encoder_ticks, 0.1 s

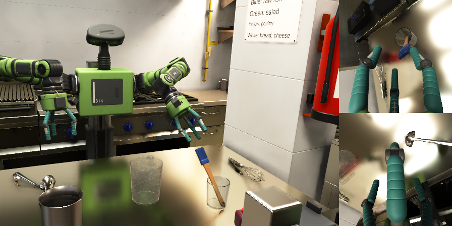R joints 119 50 -109 92 -75 83 -126, 533 -253 202, 18 7 -98, -23 -97 -11, 88. L joints 114 18 -120 70 71 -66 -120, 718 187 223, 68 32 -66, 15 -94 -29, 62. Torso joints 698. Camera 1552 -298 538, -88 40 -24, 40 92 4
3401,2615,809,3098,1193,2988,613,88,3350,2254,679,2844,2854,1298,686,62,698

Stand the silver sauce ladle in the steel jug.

3377,2719,785,3228,1088,2871,767,88,3353,2254,681,2848,2856,1292,687,62,698
